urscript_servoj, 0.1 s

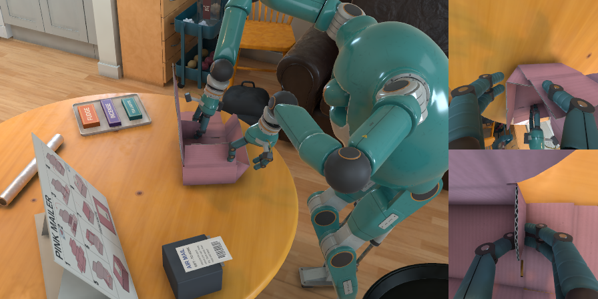R joints 124 53 -120 105 -107 38 -5, 559 -112 18, 34 14 -93, 9 -99 -11, 0, tips 0 -7 144, 12 9 145, -12 7 141. L joints 90 75 -66 136 -111 70 88, 438 138 102, 33 -23 -92, 94 8 32, 63, tips 0 41 146, 12 -39 147, -12 -39 147. Torso joints 402. Base. Camera 640 1226 970, -10 -79 -60, -99 10 4
servoj([2.1693, 0.9202, -2.1002, 1.8254, -1.8665, 0.6614, -0.0899]) # right
rq_move(255) # right
set_thumb([0.000, -0.007, 0.144]) # right
set_index([0.012, 0.009, 0.145]) # right
set_middle([-0.012, 0.007, 0.141]) # right
servoj([1.5757, 1.3146, -1.1584, 2.3726, -1.9459, 1.2207, 1.5411]) # left
rq_move(128) # left
set_thumb([0.000, 0.041, 0.146]) # left
set_index([0.012, -0.039, 0.147]) # left
set_middle([-0.012, -0.039, 0.147]) # left
set_torso([0.402])
set_base([0.000, 0.000, 0.0000])

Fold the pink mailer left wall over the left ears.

servoj([2.1350, 0.9006, -2.1119, 1.8008, -1.8819, 0.6499, -0.0840]) # right
set_thumb([0.000, 0.005, 0.139]) # right
set_index([0.012, 0.001, 0.142]) # right
set_middle([-0.012, 0.005, 0.143]) # right
servoj([1.6615, 1.1434, -1.1951, 2.3484, -1.9817, 1.4106, 1.6392]) # left
rq_move(130) # left
set_thumb([0.000, 0.040, 0.145]) # left
set_index([0.012, -0.039, 0.146]) # left
set_torso([0.401])
set_base([0.000, 0.000, -0.0002])
